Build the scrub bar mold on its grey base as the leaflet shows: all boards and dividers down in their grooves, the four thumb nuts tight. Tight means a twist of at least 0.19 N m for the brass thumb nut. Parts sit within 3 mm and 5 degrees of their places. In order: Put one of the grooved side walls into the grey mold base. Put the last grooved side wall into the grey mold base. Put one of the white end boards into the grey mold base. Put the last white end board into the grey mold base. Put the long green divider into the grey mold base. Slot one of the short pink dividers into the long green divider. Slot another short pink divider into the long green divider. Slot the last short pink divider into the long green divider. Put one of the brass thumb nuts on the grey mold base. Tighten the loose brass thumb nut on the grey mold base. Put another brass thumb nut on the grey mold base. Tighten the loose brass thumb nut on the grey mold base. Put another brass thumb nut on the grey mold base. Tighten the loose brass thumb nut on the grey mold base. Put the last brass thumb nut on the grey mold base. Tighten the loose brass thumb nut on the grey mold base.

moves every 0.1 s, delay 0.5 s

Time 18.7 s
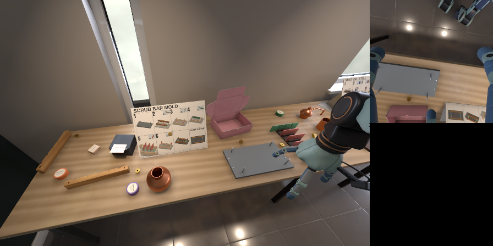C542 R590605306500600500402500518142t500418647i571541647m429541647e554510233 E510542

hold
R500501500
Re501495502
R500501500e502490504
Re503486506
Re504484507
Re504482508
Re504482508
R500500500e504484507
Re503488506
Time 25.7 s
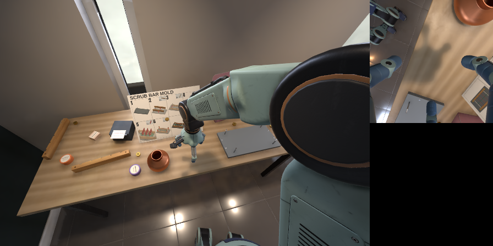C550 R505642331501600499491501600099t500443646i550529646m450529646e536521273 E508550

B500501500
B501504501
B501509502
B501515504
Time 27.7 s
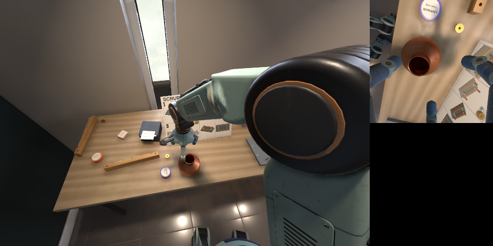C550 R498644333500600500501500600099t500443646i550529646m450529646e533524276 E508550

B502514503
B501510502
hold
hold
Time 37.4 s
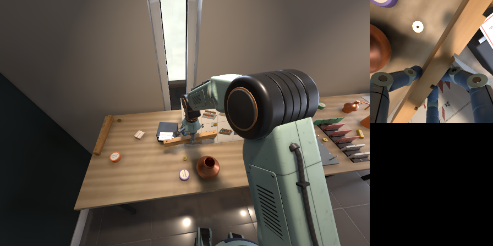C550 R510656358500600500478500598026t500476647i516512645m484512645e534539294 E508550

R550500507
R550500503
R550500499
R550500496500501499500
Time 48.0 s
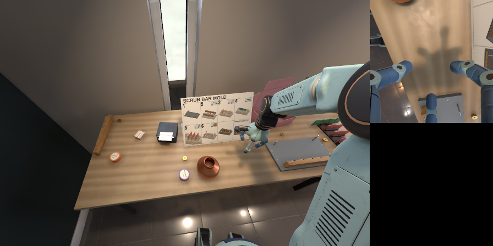C550 R576647339499600499558501582065t500459647i535520646m465520647e563523278 E508550

R449500503501509501500
R449500503501509501500
R450500503500509501500
R450500504500509501500
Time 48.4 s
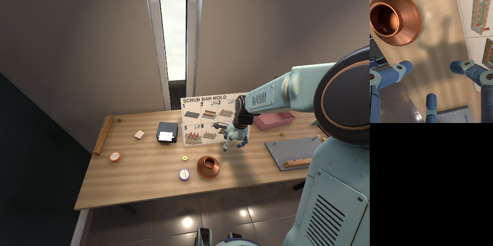C550 R553647341499600499569501572065t500459647i535520646m465520647e554523278 E508550

R449500504500509500500
R448500503500509500500
R450500503500508501500
R449500504500509501500
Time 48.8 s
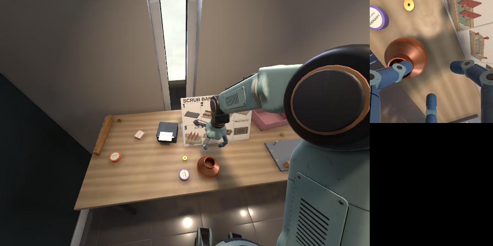C550 R531647342499600500578501562065t500459647i535520646m465520647e545524280 E508550

R450500504500509500500
R449500503500509500500
R449500503501509501500
R450500504501509501500
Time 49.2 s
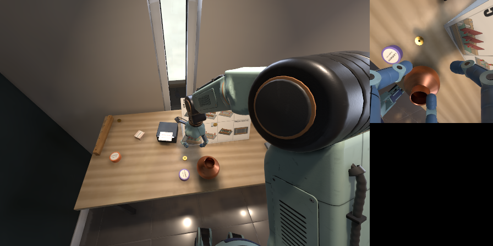C550 R508647344500600500586500551065t500459647i535520646m465520647e536528282 E508550

R450500504500509500500
R450501504500509500500
R450504503500509501500
R454513503501509501500
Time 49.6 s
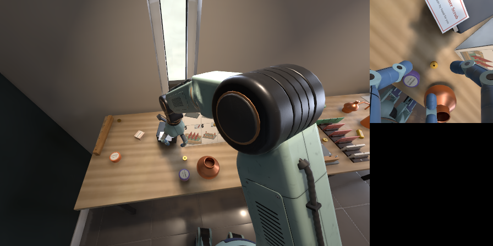C550 R486647345500600499592500538065t500459647i535520646m465520647e524534285 E508550

R461522503501510500500
R476526502500509500500
R489525501500507501500
R497515500
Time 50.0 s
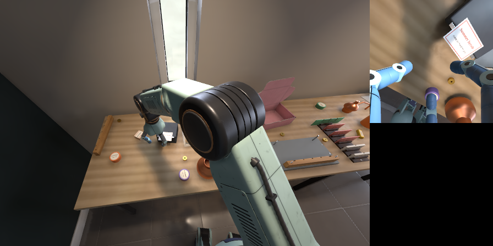C550 R463647347500600500597500525065t500459647i535520646m465520647e512543288 E508550

R500505500
hold
hold
hold
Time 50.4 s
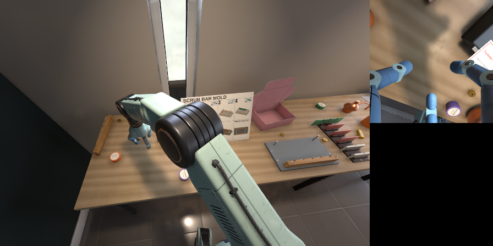C550 R447655348501600500599499511065t500459647i535520646m465520647e502556290 E508550

B501502500
B502505500
B502510500
B503515500
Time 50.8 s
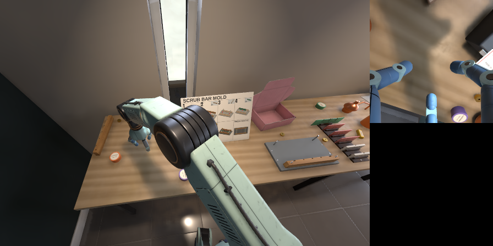C550 R446659348500600500600500508065t500459647i535520646m465520647e500558291 E508550

B505519500
B506522500
B507525500
R500500500 B508528501
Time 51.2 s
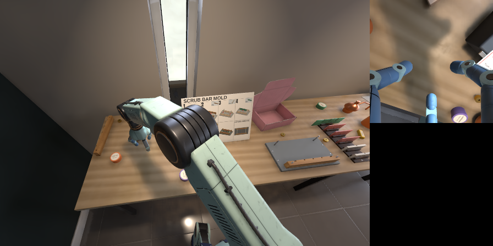C550 R446659348499600500600501508065t500459647i535520646m465520647e501558291 E508550

B508531501
B508532500
B509534500
B510536500
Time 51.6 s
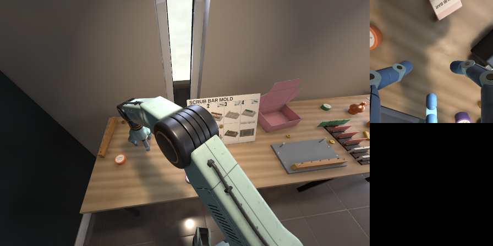C550 R446659348499600500600501508065t500459647i535520646m465520647e502558291 E508550

B510537501
B510537501
B510537500
B510537500
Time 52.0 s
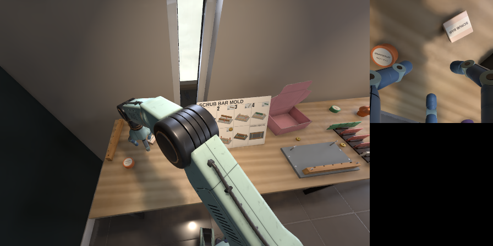C550 R446659348499600500600501508065t500459647i535520646m465520647e502558291 E508550

B509536500
B509534501
B508532501
B508530500
